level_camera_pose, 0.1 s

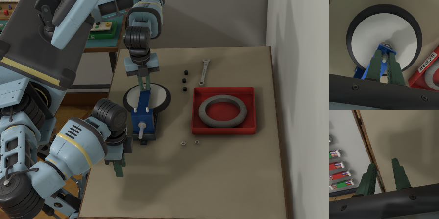R -225 1154 1064, 0 100 0, 10 0 99, 30. L -171 1196 1479, 0 100 0, 99 0 16, 12. Base. Camera 1322, -6 66 75, 100 9 0
R444789516500600500510500599030 L457799620500600500599500516012 B500500500

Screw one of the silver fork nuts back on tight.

L457799620500600500579500561027
